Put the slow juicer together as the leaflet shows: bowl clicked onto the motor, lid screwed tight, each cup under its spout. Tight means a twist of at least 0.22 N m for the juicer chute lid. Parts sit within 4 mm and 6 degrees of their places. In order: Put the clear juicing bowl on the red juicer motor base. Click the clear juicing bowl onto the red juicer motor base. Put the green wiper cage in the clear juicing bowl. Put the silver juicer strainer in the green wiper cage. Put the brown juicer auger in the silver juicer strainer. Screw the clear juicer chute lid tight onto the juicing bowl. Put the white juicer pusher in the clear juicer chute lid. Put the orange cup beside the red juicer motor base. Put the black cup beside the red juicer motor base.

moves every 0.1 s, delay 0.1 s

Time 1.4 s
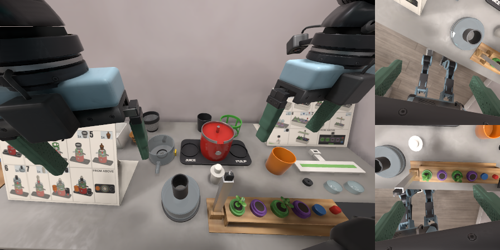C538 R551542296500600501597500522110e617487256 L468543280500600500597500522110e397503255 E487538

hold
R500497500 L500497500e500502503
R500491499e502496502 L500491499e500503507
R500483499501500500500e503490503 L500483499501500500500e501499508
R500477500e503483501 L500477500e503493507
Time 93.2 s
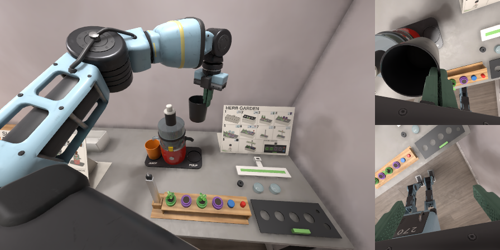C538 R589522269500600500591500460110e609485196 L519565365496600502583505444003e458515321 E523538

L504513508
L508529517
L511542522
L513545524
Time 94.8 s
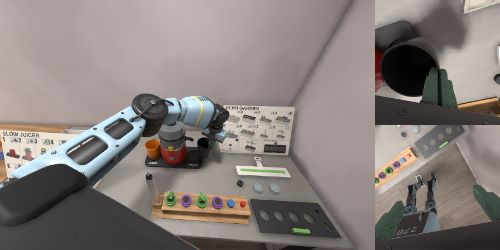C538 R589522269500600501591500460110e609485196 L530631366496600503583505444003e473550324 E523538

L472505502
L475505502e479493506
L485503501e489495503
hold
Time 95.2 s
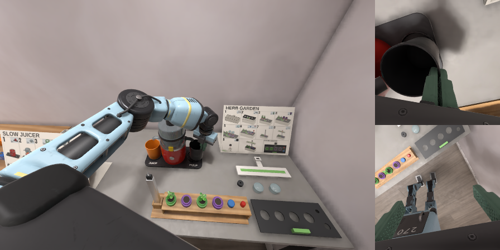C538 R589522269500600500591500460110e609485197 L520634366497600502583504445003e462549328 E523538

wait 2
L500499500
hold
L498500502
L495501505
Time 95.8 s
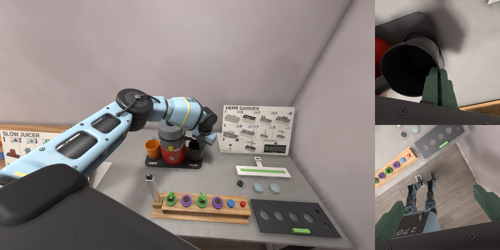C538 R589522269500600500591500460110e609485197 L519634366496600502583504444003e461548328 E523538

L494504506
L496506504
L499508502
L500507501
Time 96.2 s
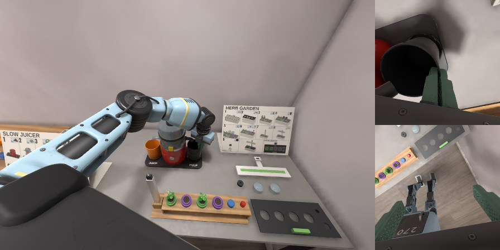C538 R589522269500600500591500460110e609485197 L518635368496600502583504444003e460550328 E523538

L500507500
L500507500
L500506499
hold
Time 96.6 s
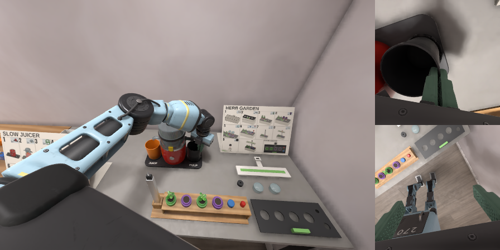C538 R589522269500600500591500460110e609485197 L517638368496600502583505444003e461552328 E523538

hold
hold
hold
L499502500500500500520
L499500500
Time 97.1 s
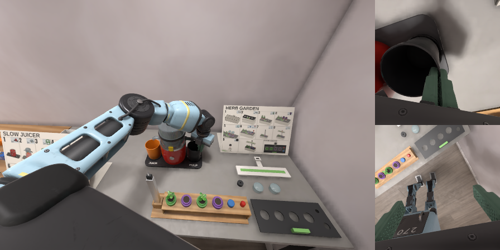C538 R589522269500600500591500460110e609485197 L518638368496600503583505445003e461552328 E523538

L500499500
L500498500500500500500
hold
L500500500
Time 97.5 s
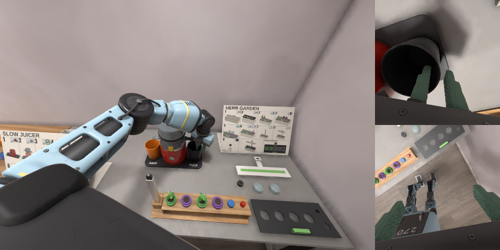C538 R589522269500600500591500460110e609485197 L517638368496600503583505445023e461552328 E523538

hold
hold
hold
L500489499
L500477497
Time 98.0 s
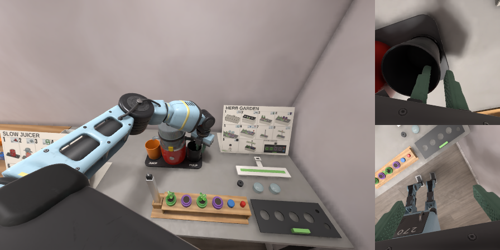C538 R589522269500600500591500460110e609485197 L517638368495600503583506445023e461552328 E523538

L500472490e492476502
L501475480
L501476470
L501477462
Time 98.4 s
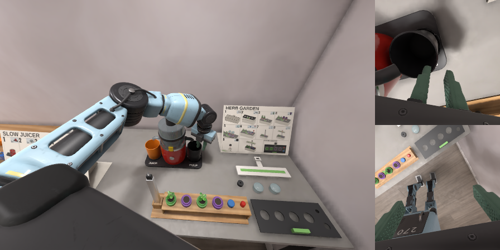C538 R589522269500600500591500460110e609485197 L518628364496600503583506445023e458543329 E523538

L502478457e490473498
L502478457
L502478457
L502478458
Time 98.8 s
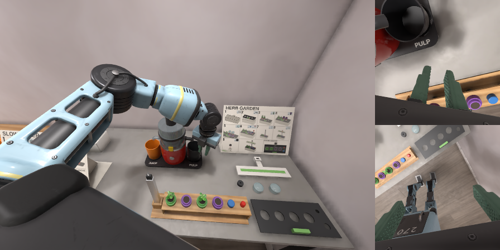C538 R589522269500600500591500460110e609485197 L518619348496600504583505445023e453532328 E523538

L501481463e499481495
L501485469e501483495
L501492482
L500497494
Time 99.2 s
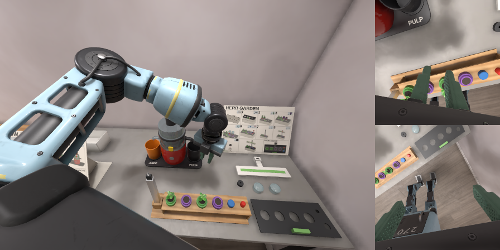C538 R589522269500600500591500460110e609485197 L519610330496600504583505445023e452523326 E523538

hold
hold
hold
hold
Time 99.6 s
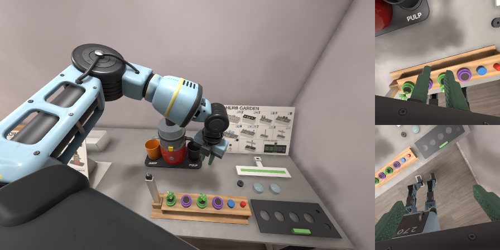C538 R589522269500600500591500460110e609485196 L519609329496600503583505445023e452522326 E523538

hold
hold
hold
hold
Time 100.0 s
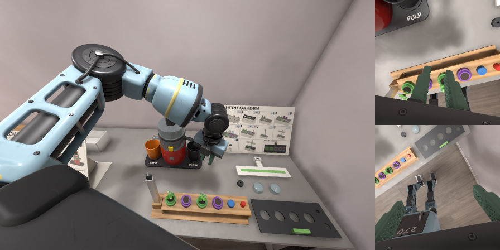C538 R589522269500600500591500460110e609485196 L519609329496600503583505445023e452522326 E523538

hold
hold
hold
hold
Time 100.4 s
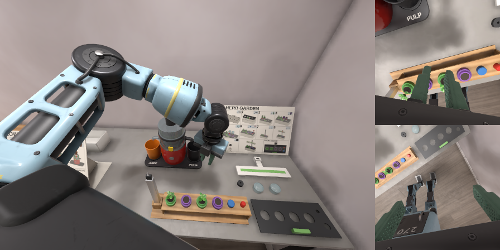C538 R589522269500600500591500460110e609485196 L519609329496600503583505445023e452522326 E523538

done
